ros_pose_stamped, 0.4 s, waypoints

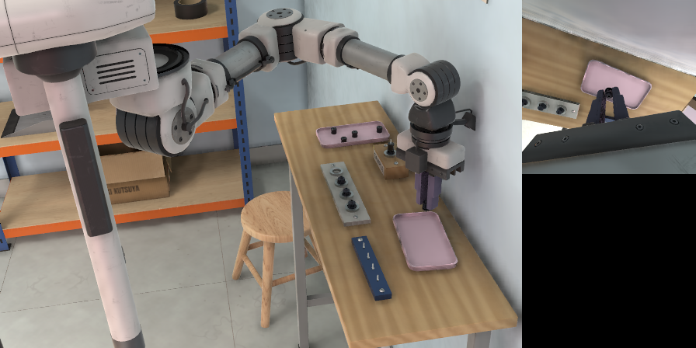R 675 -126 878, 1 -1 -100, 34 -94 1, 14. Base. Camera 120 -1015 1579, 23 82 -52, 95 -31 -7
pose: {position: {x: 0.6752, y: -0.1264, z: 0.8781}, orientation: {x: 0.985, y: 0.170, z: 0.002, w: 0.006}}
gripper: {position: 0.0137}
base: {forward: 0.0000, left: 0.0000, turn_left: 0.000}

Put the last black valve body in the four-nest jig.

pose: {position: {x: 0.6382, y: 0.0136, z: 0.8824}, orientation: {x: 0.985, y: 0.170, z: 0.001, w: 0.001}}
gripper: {position: 0.0106}
